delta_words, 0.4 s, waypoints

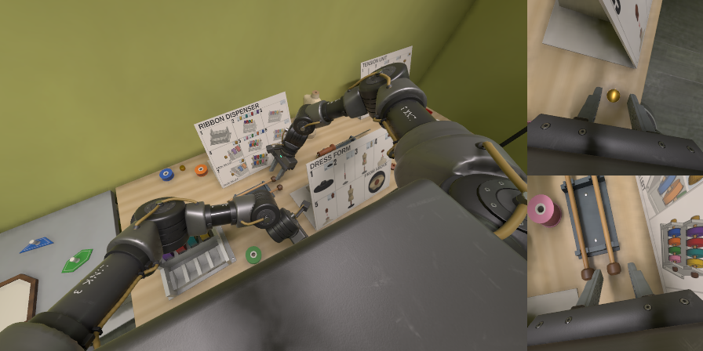R 51 681 476, -35 92 -20, -50 0 87, 43. L 132 689 229, 40 88 25, 52 0 -85, 44. Base. Camera 738, 0 83 56, 100 0 0

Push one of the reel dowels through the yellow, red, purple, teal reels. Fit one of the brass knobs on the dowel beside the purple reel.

R right 1 down 23 near 4 tipnear 1 L right 1 down 20 away 2 tipaway 2 tipright 4
